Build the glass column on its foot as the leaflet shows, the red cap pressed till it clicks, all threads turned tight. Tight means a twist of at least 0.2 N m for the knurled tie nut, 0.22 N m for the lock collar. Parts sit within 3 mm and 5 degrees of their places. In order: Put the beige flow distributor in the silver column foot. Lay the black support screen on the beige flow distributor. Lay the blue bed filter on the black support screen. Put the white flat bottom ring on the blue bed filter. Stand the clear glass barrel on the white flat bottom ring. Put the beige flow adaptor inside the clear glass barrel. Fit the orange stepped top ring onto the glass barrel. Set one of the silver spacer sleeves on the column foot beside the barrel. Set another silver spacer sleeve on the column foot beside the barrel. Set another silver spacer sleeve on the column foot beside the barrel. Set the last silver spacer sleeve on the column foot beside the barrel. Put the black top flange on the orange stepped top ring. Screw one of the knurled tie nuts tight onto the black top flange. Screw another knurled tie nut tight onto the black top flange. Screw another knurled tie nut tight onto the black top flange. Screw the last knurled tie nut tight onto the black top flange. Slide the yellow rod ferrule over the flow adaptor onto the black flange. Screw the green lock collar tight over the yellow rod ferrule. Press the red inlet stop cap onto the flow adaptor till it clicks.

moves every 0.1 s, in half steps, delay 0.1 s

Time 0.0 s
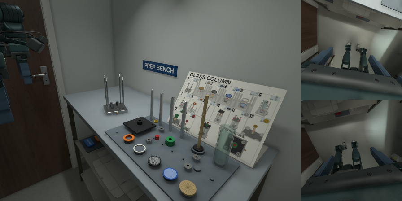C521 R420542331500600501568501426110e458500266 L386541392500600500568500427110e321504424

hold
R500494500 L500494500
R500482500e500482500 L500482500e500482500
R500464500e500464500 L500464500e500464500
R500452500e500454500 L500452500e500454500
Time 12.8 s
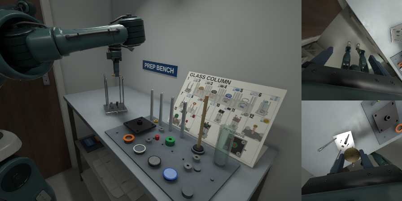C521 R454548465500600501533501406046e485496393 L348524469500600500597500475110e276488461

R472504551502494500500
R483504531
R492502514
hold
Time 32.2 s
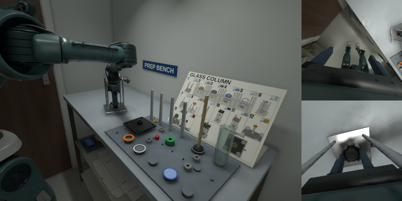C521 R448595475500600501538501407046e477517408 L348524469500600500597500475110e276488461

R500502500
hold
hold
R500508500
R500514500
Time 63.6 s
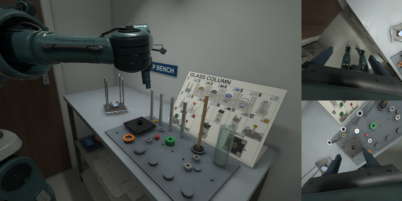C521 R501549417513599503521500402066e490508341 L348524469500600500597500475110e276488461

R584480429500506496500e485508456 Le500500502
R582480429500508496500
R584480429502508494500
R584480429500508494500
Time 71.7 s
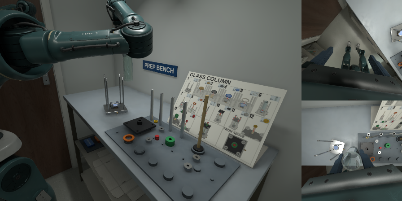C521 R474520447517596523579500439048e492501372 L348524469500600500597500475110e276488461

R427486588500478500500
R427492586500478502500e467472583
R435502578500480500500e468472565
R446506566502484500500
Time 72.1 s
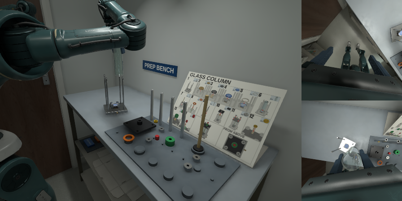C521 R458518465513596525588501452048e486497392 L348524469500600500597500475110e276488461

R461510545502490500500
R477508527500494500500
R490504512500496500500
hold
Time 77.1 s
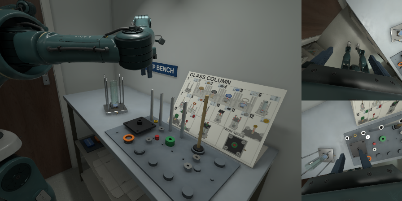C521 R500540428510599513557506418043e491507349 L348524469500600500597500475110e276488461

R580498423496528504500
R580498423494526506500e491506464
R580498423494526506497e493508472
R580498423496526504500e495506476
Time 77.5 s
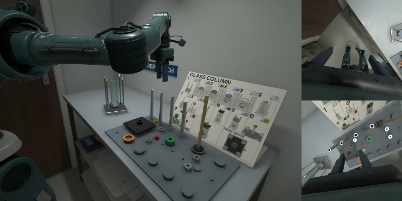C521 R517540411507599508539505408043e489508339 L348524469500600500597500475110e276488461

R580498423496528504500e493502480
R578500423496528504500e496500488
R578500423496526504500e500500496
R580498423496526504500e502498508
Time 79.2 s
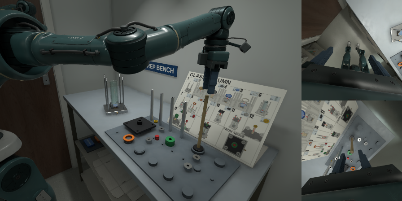C521 R552541377501600501499501400040e489508340 L348524469500600500597500475110e276488461

R498536500
R500536500
R500536500
R500536500
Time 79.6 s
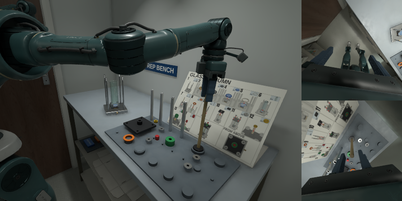C521 R551549377501600501499501400040e488508337 L348524469500600500597500475110e276488461

R500536500
R500534500
R500530500
R500522500
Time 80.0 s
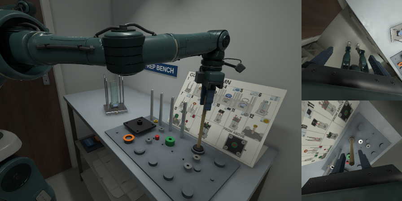C521 R551557377501600501499501400040e488508336 L348524469500600500597500475110e276488461

R500512500
hold
hold
R500498500500500500460
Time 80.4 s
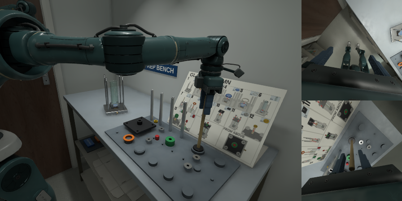C521 R551560377501600501499501400040e488508336 L348524469500600500597500475110e276488461

hold
R500500500
hold
hold
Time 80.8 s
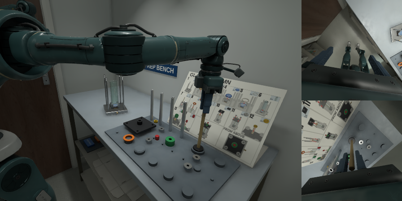C521 R551559377501600501499501400018e488508336 L348524469500600500597500475110e276488461

hold
hold
hold
R500490500
R500476500
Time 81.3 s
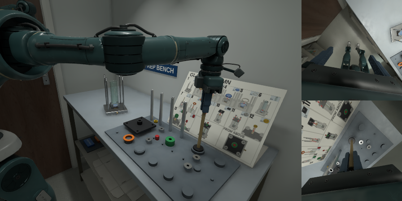C521 R551559377501600501499501400011e488508336 L348524469500600500597500475110e276488461

R498452502
R490438506
R459454517e493506480
R425478530e485508460
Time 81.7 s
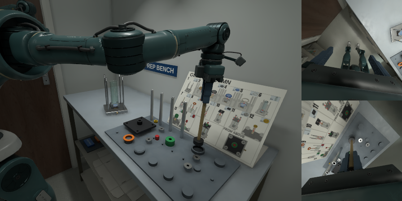C521 R550549378501600501499501400011e488508336 L348524469500600500597500475110e276488461

R405494539e482508455
R399500545e485504464
R406498557e493502484
R416494569e504500508
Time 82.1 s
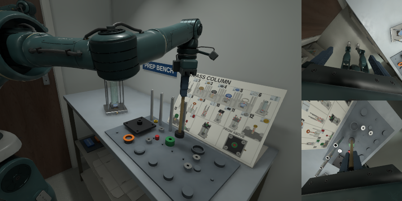C521 R530548387501600501499501400011e484509328 L348524469500600500597500475110e276488461

R421490579e513498526
R425490583e517498535
R425490583e519496543
R427490580e520496551
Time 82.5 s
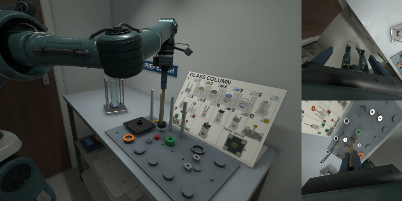C521 R514546403501600501499501400011e486509333 L348524469500600500597500475110e276488461

R431482578
R432470576
R436454572
R438442568
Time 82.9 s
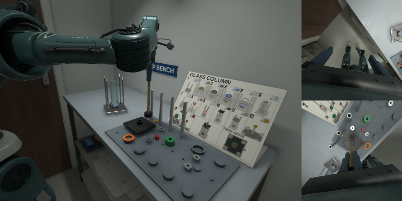C521 R499541419500600501499501400011e490508345 L348524469500600500597500475110e276488461

R440436566
R440434566
R442434564e499472580
R442436564e493458576
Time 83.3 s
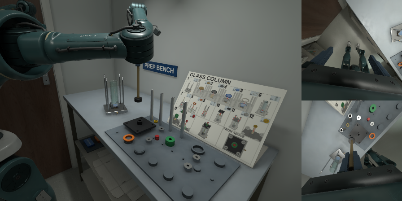C521 R486527433500600501499501400011e492505362 L348524469500600500597500475110e276488461

R440434564e484442575
R440434566e478440571
R442434566e470436573
R442438566e464438569
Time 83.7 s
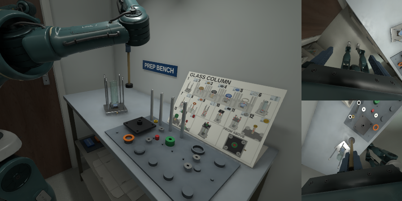C521 R473513447500600501499501400011e489494379 L348524469500600500597500475110e276488461

R438444568e456434563
R434456570e448428560
R430482574e446436554
R432510574e446448552
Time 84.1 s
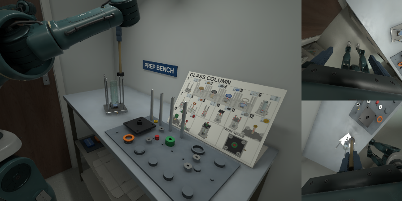C521 R459503462500600501499501400011e480480393 L348524469500600500597500475110e276488461

R448536560e463480541
R463548543e481504533
R479544527
R486528514
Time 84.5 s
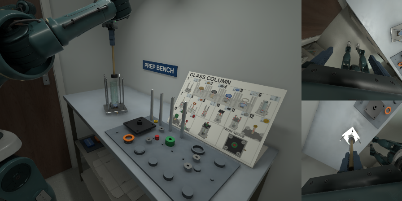C521 R449510473500600501499501400011e472474402 L348524469500600500597500475110e276488461

R492514506
hold
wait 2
R500502498
R500506498
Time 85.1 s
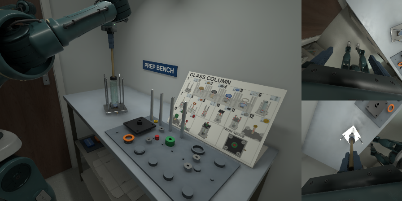C521 R448513475500600501499501400011e471475404 L348524469500600500597500475110e276488461

R502510498
R502510500
R500510500
R500510500
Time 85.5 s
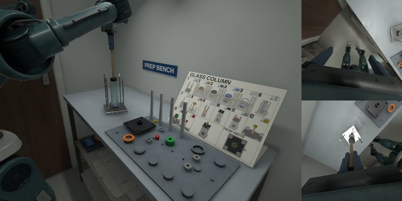C521 R448515474500600501499501400011e472476404 L348524469500600500597500475110e276488461

R500508500
R500508500
R500506500
hold
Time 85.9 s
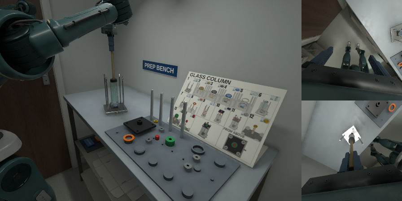C521 R448517474500600501499501400011e472477404 L348524469500600500597500475110e276488461

R500500500
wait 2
R500510500
R500524500
R500548500
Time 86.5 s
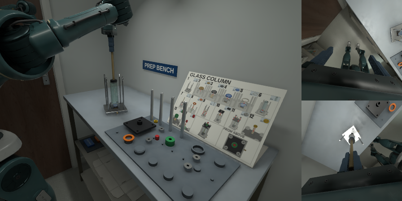C521 R448518474500600501499501400011e473477404 L348524469500600500597500475110e276488461

R500570500
R500588500
R500594500e514530498
R500592500
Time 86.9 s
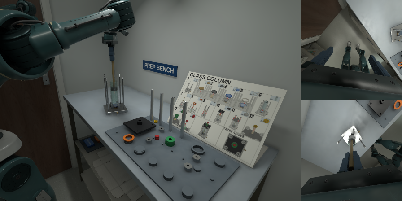C521 R448531474500600501499501400011e476483404 L348524469500600500597500475110e276488461

R500580500
R500562500
R500542500
R500528500
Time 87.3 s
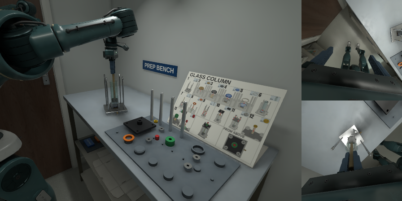C521 R448549474500600501499501400011e477489404 L348524469500600500597500475110e276488461

R500520500
R500512500
hold
hold
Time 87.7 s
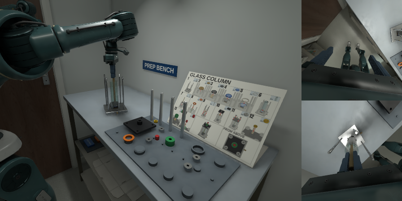C521 R448553475500600501499501400011e478491405 L348524469500600500597500475110e276488461

hold
R500498500500500500517
hold
hold
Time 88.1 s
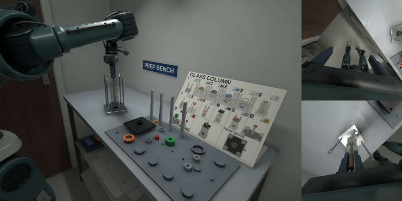C521 R448553475500600501499501400020e478491405 L348524469500600500597500475110e276488461

hold
R500494500
R500484500
R498464500
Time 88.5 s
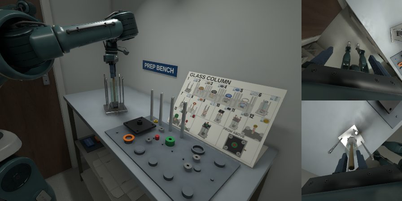C521 R448552475500600501499501400028e478491404 L348524469500600500597500475110e276488461

R498442500
R502422492
R507414480500498500500e501462476
R519436455500490500534
